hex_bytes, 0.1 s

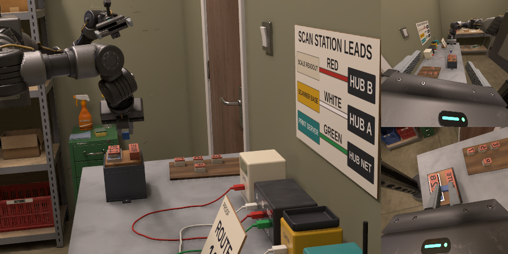R -202 367 1538, -5 70 71, 100 -1 8, 19. L -280 127 2094, 24 9 -97, -93 30 -21, 110. Base. Camera 559, -1 23 97, 100 6 0

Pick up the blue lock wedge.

7A47937F78108067EEFFF800800800800800800000800800800
